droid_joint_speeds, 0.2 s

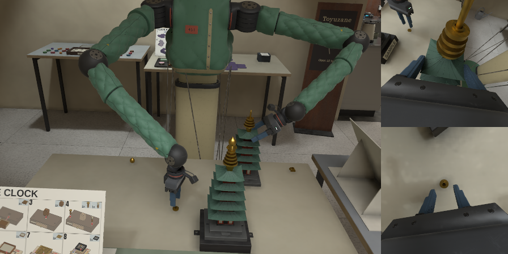R joints 76 24 -117 81 80 -56 -10, 788 -77 54, -1 0 -100, 96 -30 0, 43. L joints 68 73 -105 119 130 -33 -87, 535 257 237, -2 -81 -58, -100 3 0, 92. Torso joints 842. Base. Camera 1816 -12 889, -90 -1 -44, -2 100 3

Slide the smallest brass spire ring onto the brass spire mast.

[-0.03, -0.03, -0.03, -0.06, 0.00, 0.05, -0.02, 0.61, 0.01, 0.00, 0.00, 0.01, 0.00, 0.00, 0.01, 0.21, -0.005, 0.000, 0.000, 0.00]
